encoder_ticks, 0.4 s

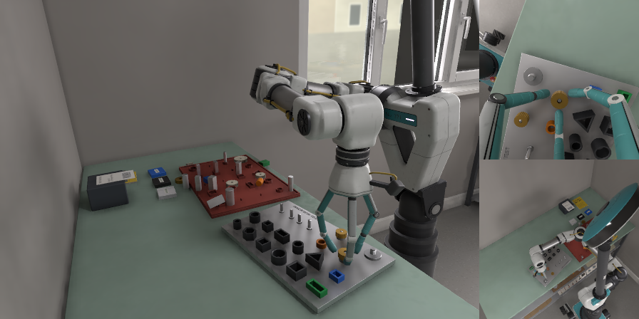R joints 116 -6 -95 81 -74 86 -95, 438 227 876, 0 0 -100, 100 2 0, 38, tips 0 -25 199, 22 13 200, -22 13 200. Torso joints 204. Base. Camera 806 703 1301, -28 -90 -34, -95 31 -5
3371,1980,963,2973,1206,3022,964,38,0,-25,199,22,13,200,-22,13,200,204,0,0,2048

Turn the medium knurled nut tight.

3336,1980,1002,2969,1166,3060,268,28,0,-21,199,17,10,200,-17,10,200,204,0,0,2048
